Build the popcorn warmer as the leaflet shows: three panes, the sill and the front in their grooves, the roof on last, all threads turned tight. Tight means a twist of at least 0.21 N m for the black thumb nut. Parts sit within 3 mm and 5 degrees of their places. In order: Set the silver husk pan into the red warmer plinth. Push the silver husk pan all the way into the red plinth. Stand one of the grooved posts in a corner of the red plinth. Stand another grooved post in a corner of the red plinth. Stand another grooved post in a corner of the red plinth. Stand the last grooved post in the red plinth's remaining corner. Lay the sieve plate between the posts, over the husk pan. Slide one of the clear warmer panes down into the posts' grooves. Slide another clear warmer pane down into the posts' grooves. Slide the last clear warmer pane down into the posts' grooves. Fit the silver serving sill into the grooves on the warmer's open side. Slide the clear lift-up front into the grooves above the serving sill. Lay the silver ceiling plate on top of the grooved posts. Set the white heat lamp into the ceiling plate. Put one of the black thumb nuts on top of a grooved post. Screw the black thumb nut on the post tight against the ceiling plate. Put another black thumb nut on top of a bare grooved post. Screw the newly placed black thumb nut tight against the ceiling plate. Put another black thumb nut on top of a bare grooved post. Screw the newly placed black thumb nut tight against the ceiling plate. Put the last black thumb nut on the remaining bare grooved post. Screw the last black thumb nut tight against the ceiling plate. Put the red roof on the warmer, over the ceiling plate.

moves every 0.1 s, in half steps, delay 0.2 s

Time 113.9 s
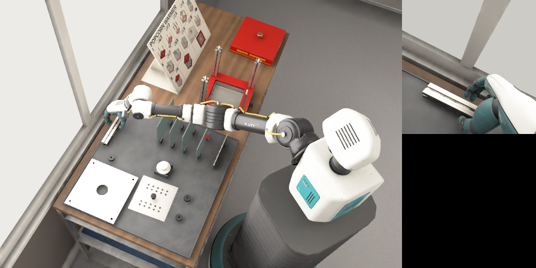C559 R438889484490597476408500539039t515520624i524574626m506574625r490540566l479539560e542832459

hold
Rt500504500i500494500m500495500
hold
Rt500504500i500494500m500495500
Rt500503501i500494500m500495500
Rt500503501i500494500m500495500
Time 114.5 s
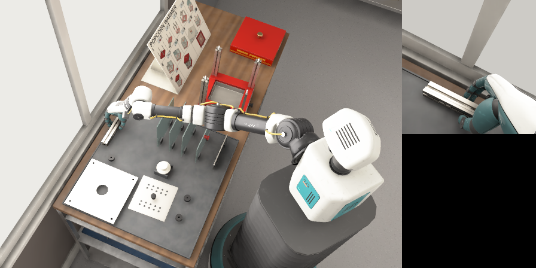C559 R438889484490597476408500539031t515523624i524568626m506570625r490540566l479539560e542832459

Rt500504500i500499500m500495500
Rt500506500m500494500
Rt500503499i500497499m500499499
Rt501511497i499492498m500495497r500500499l500501499
Rt502520494i498488497m499491496r500500497l500500497
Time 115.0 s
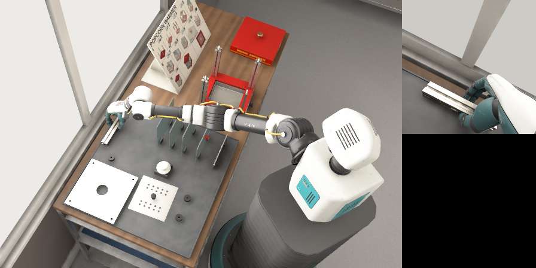C559 R438889484490597476408500539024t515526625i524565626m506564626r490540566l479539560e542832459

R504492499t502527491i498486496m499488495l501500497
R504482499r500500497l501500497
R504470499r500500497l501501497
R506452497t503526491m500488495
R506438497r500500497l500500498
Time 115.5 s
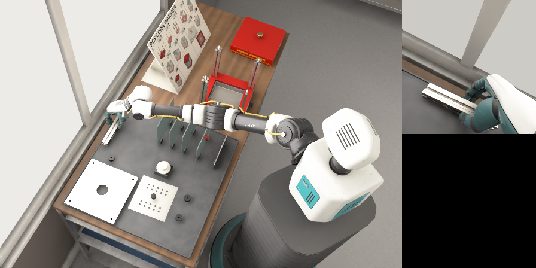C559 R438887484490597477408500539021t514528624i524563626m506563625r490540562l479539556e542832461

R504444499r500501497l500500498
R504460499
R503478497r500501498l500501498
R504490499
hold
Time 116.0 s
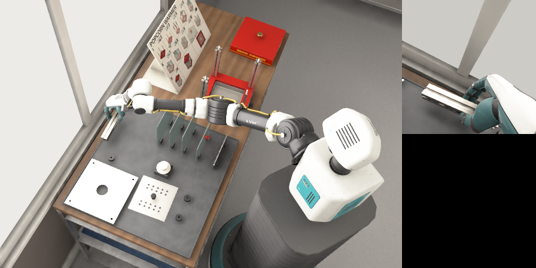C559 R438877484490597477408500539021t515528624i524563626m507563625r490541558l479540553e545830465

Rt504526491r500501499l500501499
hold
hold
Rr500501499l500501499
R504492499
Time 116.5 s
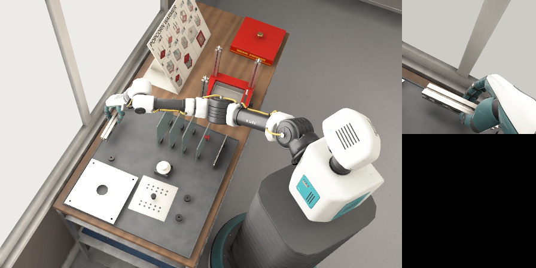C559 R438877484490597476408500539021t515528624i524563626m507563625r490542557l478541551e545830465

hold
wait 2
R504486493503498500500
R509474486510494499500
R512454478521490499500
R515438466530484499500
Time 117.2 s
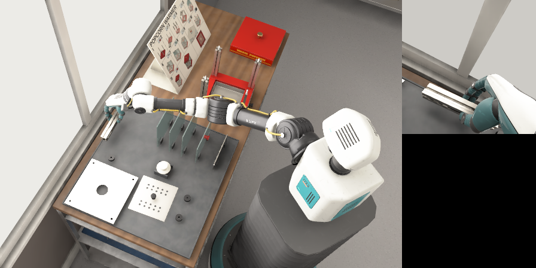C559 R438875483490597478408500538021t515528624i524563626m507563625r490543556l478542551e545830466

R518424458540480498500
R518416452545478499500
R518412450547478497500
R518412450547476497500
R520410448548476496500
